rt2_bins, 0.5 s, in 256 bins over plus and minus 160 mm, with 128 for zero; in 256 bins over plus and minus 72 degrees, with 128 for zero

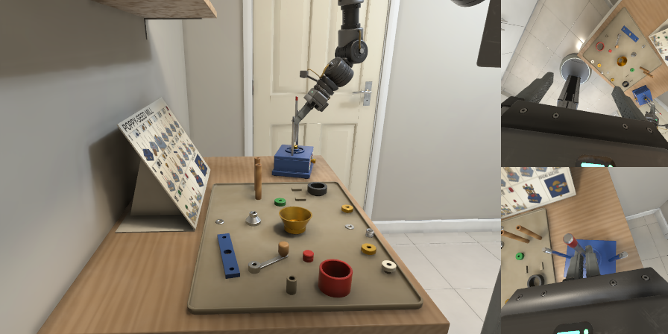R 170 -697 1041, 55 -33 -77, -51 -86 0, 7. L 454 -49 1432, 0 0 -100, 0 -100 0, 110. Base. Camera 876 193 1275, -48 -81 -34, -86 51 -1

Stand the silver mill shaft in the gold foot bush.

0 128 127 125 128 128 128 254 128 128 128 128 128 128 0 128 128 128
